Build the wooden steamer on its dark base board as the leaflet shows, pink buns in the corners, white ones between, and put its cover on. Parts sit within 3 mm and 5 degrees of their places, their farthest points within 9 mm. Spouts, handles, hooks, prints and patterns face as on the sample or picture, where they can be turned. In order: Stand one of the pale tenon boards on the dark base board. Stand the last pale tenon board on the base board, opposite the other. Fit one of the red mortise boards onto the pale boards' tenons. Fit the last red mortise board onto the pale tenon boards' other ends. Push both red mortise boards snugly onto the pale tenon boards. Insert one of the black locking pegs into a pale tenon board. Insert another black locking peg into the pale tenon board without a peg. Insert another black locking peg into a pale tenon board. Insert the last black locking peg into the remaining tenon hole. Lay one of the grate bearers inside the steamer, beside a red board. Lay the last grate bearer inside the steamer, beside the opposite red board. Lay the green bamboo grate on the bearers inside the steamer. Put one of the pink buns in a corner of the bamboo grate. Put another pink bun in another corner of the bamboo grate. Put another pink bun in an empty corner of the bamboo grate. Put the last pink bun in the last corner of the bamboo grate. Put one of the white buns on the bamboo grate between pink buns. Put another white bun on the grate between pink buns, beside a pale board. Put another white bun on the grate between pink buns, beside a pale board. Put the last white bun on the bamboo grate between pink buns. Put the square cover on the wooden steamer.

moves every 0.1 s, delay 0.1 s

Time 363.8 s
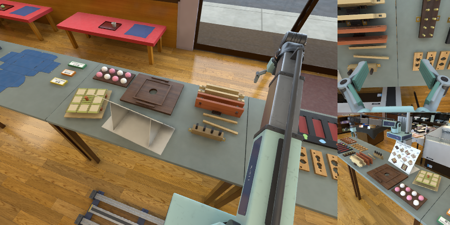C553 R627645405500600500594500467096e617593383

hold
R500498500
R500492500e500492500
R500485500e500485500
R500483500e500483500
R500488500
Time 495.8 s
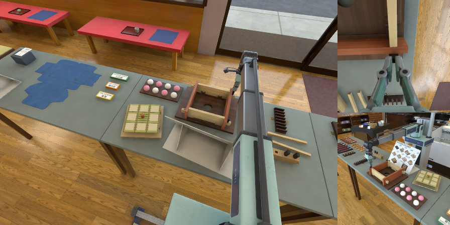C553 R612688442500600501534499594006e605630418

R500520500499500500500
R500519500
hold
hold
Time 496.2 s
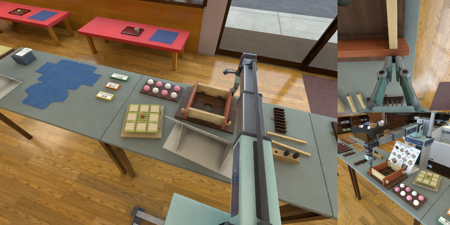C552 R609689443500600501536499593006e601631420

hold
R499507501
R499501501
R500495500
R502491495
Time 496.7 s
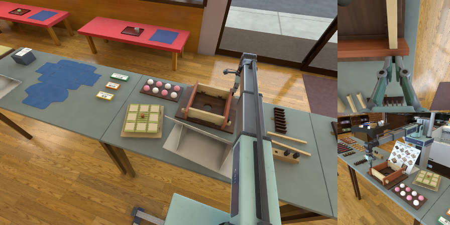C552 R609689444500600501536499593006e601631420

R508488483500503500500
R514489468500508500500
R522493452500520500500
R526496442500532500500
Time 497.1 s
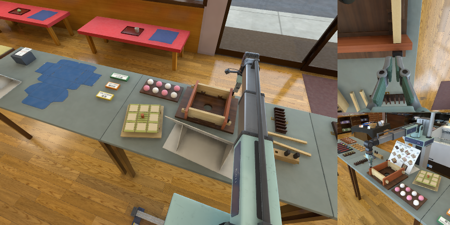C553 R614688438500600500537500593006e606630414

R527498440500543500500
R526499443500549500500
R524500448500551500500
R522500450500552500500
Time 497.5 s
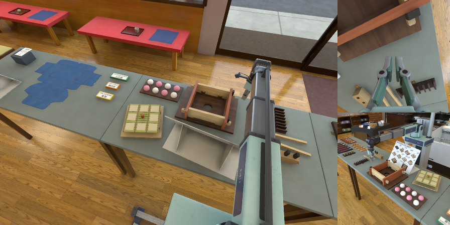C553 R622687419500600501571500570006e613629396

R522500451499553500500
R522500451499553500500
R523500451499553500500
R522501451500552500532
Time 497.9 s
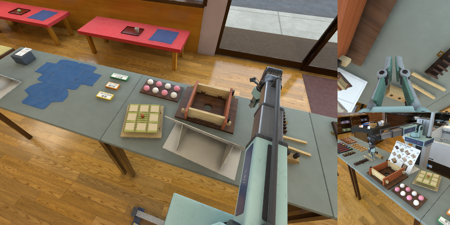C553 R629687403500600500598500519006e618629380

R522500451500553500500
R522500451500553500500
R522500451500553500500
R522500451500553500500
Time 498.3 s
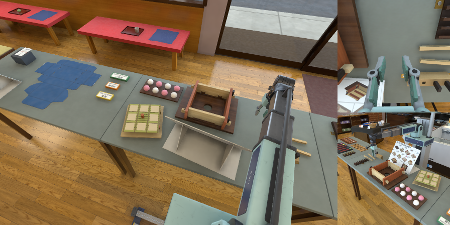C553 R636687387500600500592500461038e624629365

R522500451500552500500
R522500452499552500500
R523501451499553500500
R523501451499553500500
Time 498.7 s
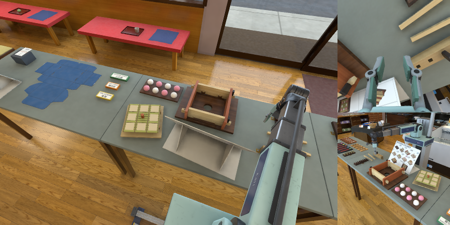C553 R643687371500600501555501416038e629629350

R524502448500553500500
R525503445500551500500
R526508443500544500500
R525513444500534500500
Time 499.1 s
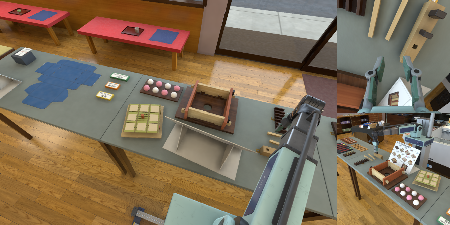C553 R651687354500600500499500400038e635629335

R519518457500522500500
R512518472
R506513486
R503507495499501499500
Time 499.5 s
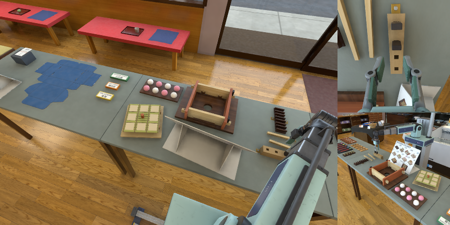C553 R658692339499600501468501405038e640633322

hold
hold
hold
hold
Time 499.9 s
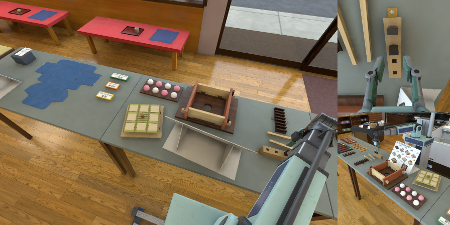C553 R658694338500600500467500406038e640635321

R500506500
R500513500
R500523500
R500529500
R501527500
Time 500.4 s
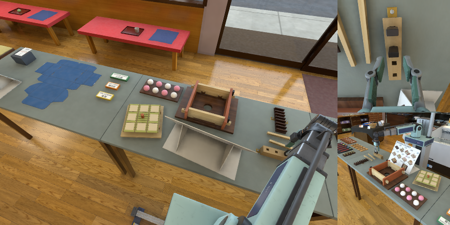C553 R658697338500600500467500406038e640638321

R500521500
R500512500
hold
R500502500
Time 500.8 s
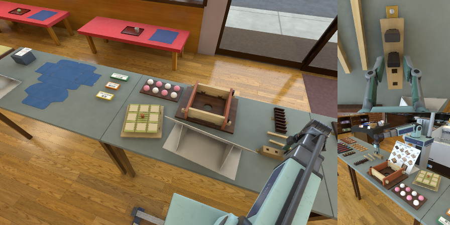C553 R658705338500600500467500406038e640644321

hold
R500500500500500500462
hold
hold
